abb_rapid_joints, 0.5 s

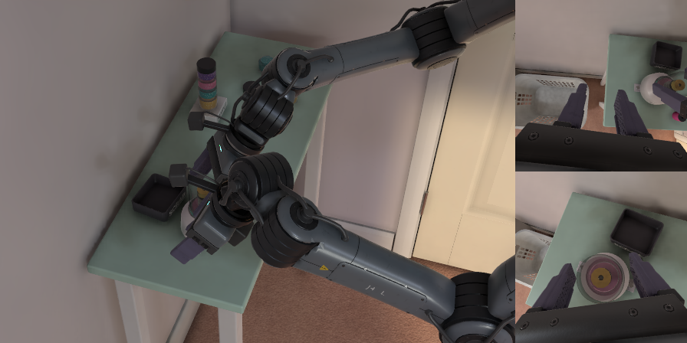R joints 40 13 -46 75 -41 -55 -115, 637 -21 89, 53 21 -82, 37 -93 0, 79. L joints 20 -1 -1 99 -46 -85 -144, 607 155 173, 54 -9 -84, -21 -98 -3, 42. Torso joints 596. Base. Camera 374 882 1094, 12 -69 -71, -98 -18 1
T_ROB_R: MoveAbsJ [39.6,12.6,-45.6,75.0,-40.7,-54.9,-114.8], vmax, fine, tool0;
T_ROB_R: g_MoveTo 79.5;
T_ROB_L: MoveAbsJ [20.4,-1.2,-1.4,98.6,-46.1,-84.8,-143.8], vmax, fine, tool0;
T_ROB_L: g_MoveTo 42.0;
Set_torso [595.9];
Set_base [0.0,0.0,0.0];

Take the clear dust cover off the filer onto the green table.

T_ROB_R: MoveAbsJ [39.8,12.3,-45.8,74.5,-40.4,-54.6,-115.0], vmax, fine, tool0;
T_ROB_R: g_MoveTo 48.5;
Set_base [-0.2,0.0,0.0];
